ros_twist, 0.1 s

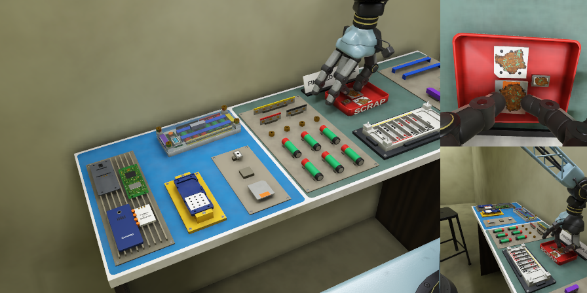R 803 -431 32, 0 7 -100, -6 100 7, 18, tips 0 -22 176, 30 100 174, 0 19 178, -30 100 174. Base. Camera -24 287 670, 73 -28 -62, -40 -91 -7

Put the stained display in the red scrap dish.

twist: {linear: {x: -0.002, y: -0.003, z: -0.009}, angular: {x: 0.00, y: 0.00, z: 0.00}}
gripper: {position: 0.003}
thumb: {thumb_x: 0.000, thumb_y: 0.000, thumb_z: 0.000}
index: {index_x: 0.000, index_y: 0.000, index_z: 0.000}
middle: {middle_x: 0.000, middle_y: 0.000, middle_z: 0.000}
ring: {ring_x: 0.000, ring_y: 0.000, ring_z: 0.000}
cmd_vel: {linear: {x: 0.000, y: 0.000}, angular: {z: 0.00}}
